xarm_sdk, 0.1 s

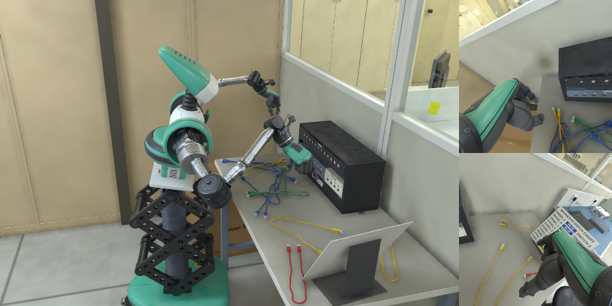R 486 -343 1051, 13 15 -98, 77 -64 0, 70, tips 15 -12 123, 15 102 125, 6 43 74, -10 40 67, -21 39 60. L 491 346 1056, 14 -17 -98, -76 -65 0, 14, tips 15 -26 125, 15 -67 126, 7 -43 74, -10 -40 66, -21 -39 60. Base. Camera 117 -1755 1776, 6 91 -41, 100 -7 0
right.set_servo_cartesian([486.4, -342.6, 1051.0, 179.8, -11.4, 50.3])
right.set_gripper_position(621)
right.move_thumb(14.8, -12.2, 122.8)
right.move_index(15.2, 102.3, 124.8)
right.move_middle(5.8, 43.5, 74.0)
right.move_ring(-9.8, 39.8, 66.6)
right.move_little(-21.2, 38.7, 60.1)
left.set_servo_cartesian([490.6, 346.2, 1056.4, -180.0, -12.5, -49.6])
left.set_gripper_position(125)
left.move_thumb(15.0, -26.1, 124.6)
left.move_index(15.3, -67.2, 125.7)
left.move_middle(6.6, -43.4, 74.1)
left.move_ring(-9.7, -39.9, 65.9)
left.move_little(-21.4, -38.8, 59.6)
base.move(0.0, 0.0, 0.0)

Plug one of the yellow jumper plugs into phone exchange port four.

right.set_servo_cartesian([489.9, -340.6, 1044.2, 179.5, -12.2, 47.8])
right.set_gripper_position(484)
right.move_thumb(14.8, 2.4, 124.3)
right.move_index(15.2, 93.4, 125.4)
right.move_middle(5.8, 43.5, 73.9)
right.move_ring(-9.8, 40.1, 66.4)
right.move_little(-21.0, 38.7, 60.4)
left.set_gripper_position(127)
left.move_thumb(15.7, -25.8, 124.6)
left.move_index(15.2, -67.0, 125.7)
left.move_middle(6.5, -43.6, 73.6)
left.move_ring(-9.8, -39.9, 65.5)
left.move_little(-21.2, -38.9, 59.1)
